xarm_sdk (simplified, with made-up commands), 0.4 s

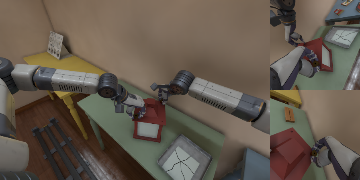R 614 57 967, 0 0 -100, 89 46 0, 15, tips 15 32 123, 24 63 125, 6 61 125, -10 40 59, -21 39 53. L 466 157 966, 0 1 -100, -64 77 1, 15, tips 16 -31 123, 23 -62 124, 5 -62 125, -10 -40 59, -21 -40 54. Base. Camera 130 31 1412, 73 28 -62, 36 -93 0
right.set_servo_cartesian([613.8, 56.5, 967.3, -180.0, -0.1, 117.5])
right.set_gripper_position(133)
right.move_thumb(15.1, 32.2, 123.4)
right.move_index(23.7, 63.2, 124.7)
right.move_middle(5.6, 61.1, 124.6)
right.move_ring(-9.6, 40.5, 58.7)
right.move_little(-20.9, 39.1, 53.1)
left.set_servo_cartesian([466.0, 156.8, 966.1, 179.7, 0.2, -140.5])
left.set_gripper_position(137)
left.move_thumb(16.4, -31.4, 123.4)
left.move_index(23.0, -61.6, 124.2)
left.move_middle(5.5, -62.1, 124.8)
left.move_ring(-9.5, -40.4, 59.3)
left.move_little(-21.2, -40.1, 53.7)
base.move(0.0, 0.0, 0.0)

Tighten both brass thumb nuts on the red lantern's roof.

right.set_servo_cartesian([615.4, 56.3, 968.5, -180.1, 0.3, 102.0])
right.set_gripper_position(11)
right.move_thumb(14.2, 42.6, 120.6)
right.move_index(22.8, 59.9, 123.6)
right.move_middle(6.1, 57.4, 122.8)
right.move_ring(-9.7, 41.0, 56.6)
right.move_little(-20.6, 40.1, 51.9)
left.set_servo_cartesian([466.7, 156.2, 967.0, 180.1, 0.2, -155.2])
left.set_gripper_position(12)
left.move_thumb(15.4, -47.4, 118.4)
left.move_index(22.6, -56.9, 122.3)
left.move_middle(5.5, -52.1, 120.8)
left.move_ring(-10.5, -42.1, 55.7)
left.move_little(-21.4, -41.9, 50.4)
base.move(0.0, 0.2, 0.0)
